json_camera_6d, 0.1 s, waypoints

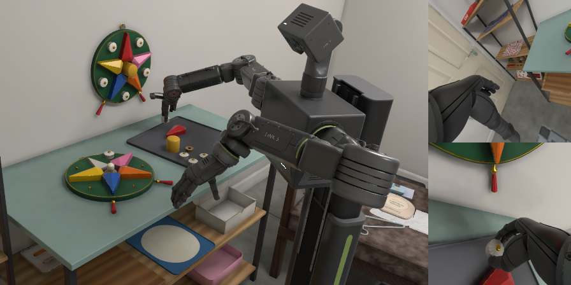R -207 -106 1918, -10 89 44, -16 -45 88, 30, tips 12 17 104, 20 60 105, 5 59 105, -8 35 47, -18 35 43. L -41 128 1033, -10 89 44, 95 -5 31, 81, tips 13 10 103, 18 -89 104, 3 -90 105, -11 -90 102, -24 -88 86. Base. Camera 831, 10 -89 -44
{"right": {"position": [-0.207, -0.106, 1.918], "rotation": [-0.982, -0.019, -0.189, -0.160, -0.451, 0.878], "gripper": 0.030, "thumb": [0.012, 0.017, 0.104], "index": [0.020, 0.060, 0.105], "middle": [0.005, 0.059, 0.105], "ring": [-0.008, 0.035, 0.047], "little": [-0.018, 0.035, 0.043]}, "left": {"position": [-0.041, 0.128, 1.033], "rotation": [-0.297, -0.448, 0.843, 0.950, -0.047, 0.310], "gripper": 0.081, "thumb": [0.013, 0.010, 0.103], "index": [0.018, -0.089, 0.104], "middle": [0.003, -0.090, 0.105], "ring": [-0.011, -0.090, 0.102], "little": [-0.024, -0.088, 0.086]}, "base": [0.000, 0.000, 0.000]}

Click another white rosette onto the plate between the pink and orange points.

{"right": {"position": [-0.213, -0.112, 1.857], "rotation": [-0.888, 0.118, -0.444, -0.448, -0.435, 0.781], "gripper": 0.015, "thumb": [0.016, 0.051, 0.091], "index": [0.018, 0.042, 0.100], "middle": [0.005, 0.042, 0.099], "ring": [-0.008, 0.035, 0.048], "little": [-0.018, 0.035, 0.043]}, "left": {"position": [-0.041, 0.128, 1.033], "rotation": [-0.297, -0.449, 0.842, 0.949, -0.045, 0.311], "gripper": 0.081, "thumb": [0.013, 0.010, 0.103], "index": [0.018, -0.089, 0.104], "middle": [0.003, -0.090, 0.105], "ring": [-0.011, -0.090, 0.102], "little": [-0.024, -0.088, 0.086]}, "base": [0.000, 0.000, 0.001]}
